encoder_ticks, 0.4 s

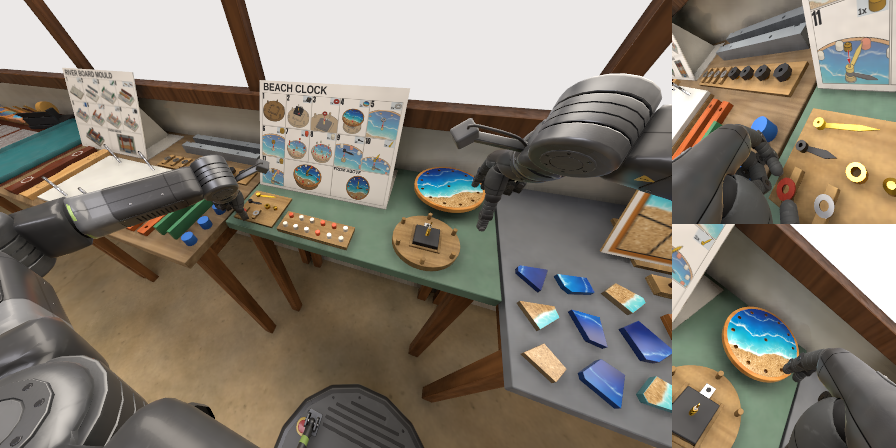R joints 114 34 -91 107 -113 82 -106, 547 -92 934, 0 0 -100, 100 1 0, 96, tips 15 -12 123, 24 106 124, 6 106 126, -10 40 66, -21 39 59. L joints 85 81 -83 111 47 -82 91, 472 483 792, 0 0 -100, -57 -82 0, 14, tips 17 -26 106, 18 -68 108, 6 -43 74, -10 -40 66, -21 -40 59. Torso joints 174. Base. Camera 159 33 1251, 59 29 -75, 37 -93 -7
3340,2439,1013,3266,766,2979,843,96,15,-12,123,24,106,124,6,106,126,-10,40,66,-21,39,59,3010,2965,1103,3315,2586,1113,3088,14,17,-26,106,18,-68,108,6,-43,74,-10,-40,66,-21,-40,59,174,0,0,2048

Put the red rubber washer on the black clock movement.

3340,2438,1012,3265,766,2981,844,96,15,-12,123,24,106,124,6,107,125,-10,40,66,-21,39,59,3010,2965,1103,3316,2586,1112,3088,7,17,-31,106,18,-63,108,6,-44,74,-10,-40,66,-21,-40,59,174,0,0,2048
